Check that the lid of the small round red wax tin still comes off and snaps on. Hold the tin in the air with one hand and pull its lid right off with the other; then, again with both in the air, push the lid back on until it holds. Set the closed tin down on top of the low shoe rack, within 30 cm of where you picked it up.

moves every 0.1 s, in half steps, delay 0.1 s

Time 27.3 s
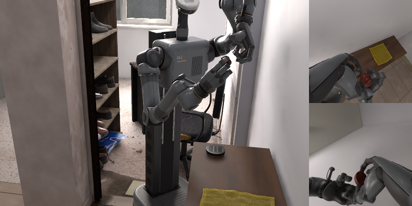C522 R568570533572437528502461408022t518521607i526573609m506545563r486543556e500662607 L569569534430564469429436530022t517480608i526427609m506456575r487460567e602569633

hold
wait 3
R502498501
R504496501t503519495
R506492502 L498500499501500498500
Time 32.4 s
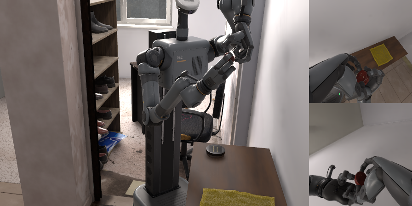C522 R571568534572437528502461408022t517520607i526572609m506545563r486543556e500661605 L569569533431565469427438529019t517479608i526431610m506455565r487458558e602569633

R500500500 Lt503478492i498522488m500500499
R496502500
R493502502 Lt503477491i498523487m500500499
R496502500
R496502499
R496504499
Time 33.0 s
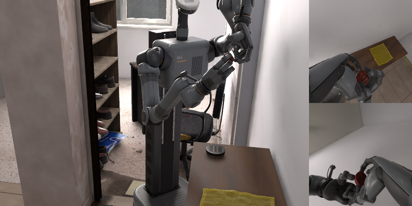C522 R570568534572437528502461408022t517520607i526572609m506545563r486543556e499661605 L568569533431565469428438529019t516479608i526431610m506455564r487458557e602569633

R494504498
R494504498
R493506497
hold
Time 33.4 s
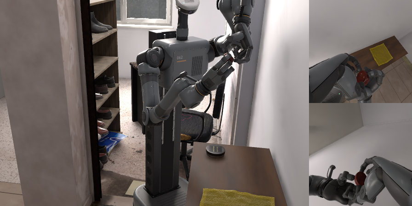C522 R570568534572437528502461408022t517520607i526572609m506545563r486543556e499661606 L568570533431565469428438529019t516479609i526431610m506455564r487458557e602569633

R494504498
R493506497 Lt505476490r500499499
R493506497
R491506496
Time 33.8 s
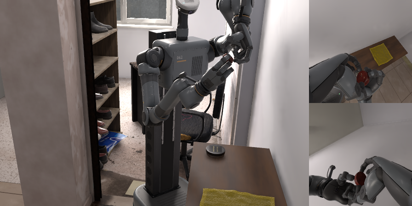C522 R569569534572437528502461408022t517520608i526572609m506545563r486543556e499662606 L568570533431565469428438529019t515479609i526432610m506455564r486458557e601570633

R491508496
R490510494
R486512492
R478518490i498480490
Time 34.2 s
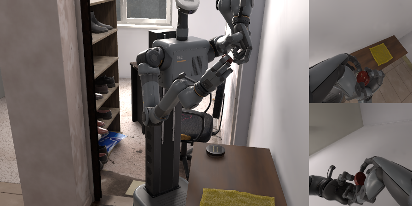C522 R569569533572437528502461408022t517520608i526572609m506545563r486543556e500662607 L567570533431565469428438529019t516479609i526432610m506455564r486457557e601570633

R472522489e494508510 Lt503480491i499516492m500499499
R470526489e484506509 Lt501490497i499507499
R470524489e481504506 Lt498512505i500494508m500501511r500503510
Lt499509505i500499506
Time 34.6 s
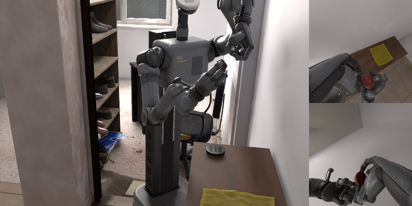C522 R563574531573437528502461408022t517520607i526572609m506545563r486543556e498663609 L569569533431565469427438529000t519460603i525448603m506455563r486457557e602569633

Lt499506504i500500505
Lt500500501
Lt500496500i500503500
R495496496 L497496497t500501500i501491500
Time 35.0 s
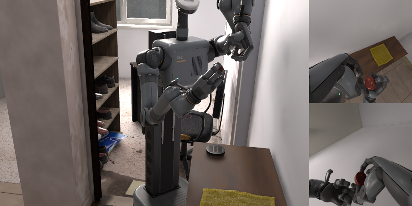C522 R561576530573437528502461408022t517520607i526572609m506545563r486543556e497663609 L568569533431565469427438529000t518467608i524448609m506456575r487460566e602569633

R487490484497500503500 L487492484497500503500t499508501i501485500
R478482472492500510500 L480488475492500510500t500514501i502480500
R473474464487500518500 L477486470486500520500t500516501i502481500
R469472463485502528500 L478488468483502528500t500512501i501487500
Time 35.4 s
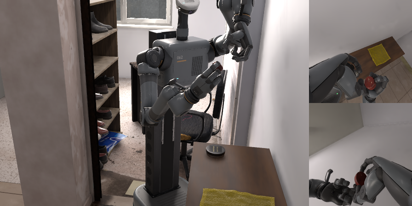C522 R559574527574440530503458409022t517520607i526572609m506545563r486543556e495661605 L566568530429562467430436531011t517473608i526435609m506456575r487460566e597568633

R472470466485504533500 L482490468483504532500t500508500
R475470469486504531500 L482492469483504532500
R474472473486504531500 L481492471483502532500
R476474474486504531500 L481494476486504531500
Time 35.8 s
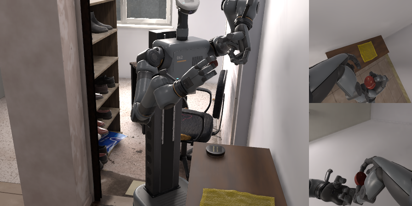C522 R553569519586462534512450414022t517520607i526572609m506545563r486543556e485651594 L561565523417540462446426541029t517485609i527422609m506456575r487460566e599572632

R479474477486504531500 L483496478486504531500
R482476480488504532500 L485498477485504533500
R485478484487504534500 L486498480487504534500
R486480486488504532500 L486500482487506534500
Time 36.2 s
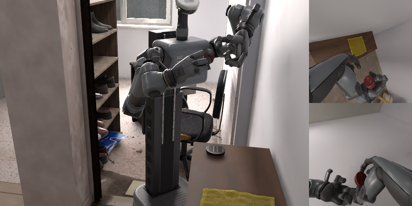C522 R549564514593487534522445419022t517520607i526572609m506545563r486543556e477639586 L557563518409515462466421550030t517486609i527422609m506456575r487460566e602578630

R487480489488506532500 L487502484488506532500
R489480489490506532500 L488502487488504532500
R490482492490504532500 L486502491487504534500
R493484495490504532500e477440487 L488506491489506534500
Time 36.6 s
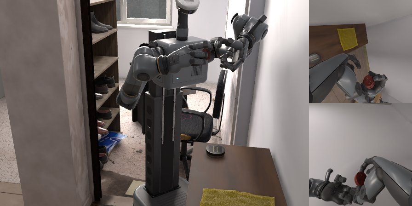C522 R546561510594513530532445423022t517520607i526572609m506545563r486543556e472626581 L554562514407489465488420559030t517486609i527422609m506456575r487460566e603586629

R496486499491506535500 L490506492491506535500
R497488501491506535500 L489508496492506533500
R499488502492506533500 L490508498492504533500e501540498
R502490505492504533500 L492508499491504535500e507538505
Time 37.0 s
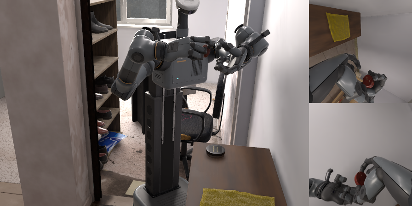C522 R545560509589539525543449425022t517520607i526572609m506545563r486543556e468614578 L551562513412463471511424564030t517486609i527422609m506456575r487460566e602596628

R505492508493504534500 L495510502491504535500e504536500
R507492509493504534500 L496512505493506534500e500536504
R506494511493504534500 L495512509493506534500e499538504
R508498514495504530500 L494510510495504530500e502538507
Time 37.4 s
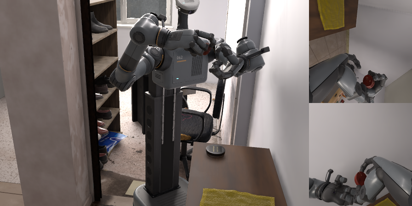C522 R545559510577561520553458426022t517520607i526572609m506545563r486543556e467603577 L550564513424440477532434568030t517486609i527422609m506456575r487460566e603604629

R509502516500504523500 L499510515498502523500e510538508
R508502514501502515500 L502508516501502515500e514532509
R505500508 L503506510
hold
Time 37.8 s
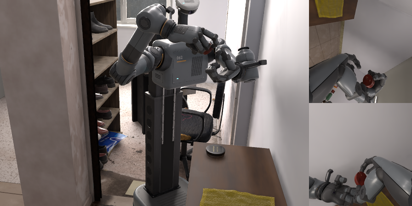C522 R546559513565574517558467425022t517520607i526572609m506545563r486543556e468597577 L550565516436426479544442568030t517486609i527422609m506456575r487460566e604612630

hold
hold
hold
hold
